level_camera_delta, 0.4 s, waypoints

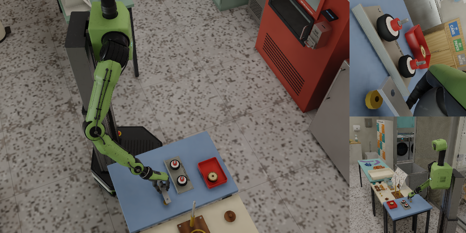R -51 1833 813, 20 84 -50, 92 0 38, 10, tips 15 29 124, 15 64 125, 6 44 64, -10 41 57. Base. Camera 1882, 0 82 57, 100 0 0

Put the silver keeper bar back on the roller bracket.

R541461563498501499490t502520493i504480493m500501500r499501499 B500500500
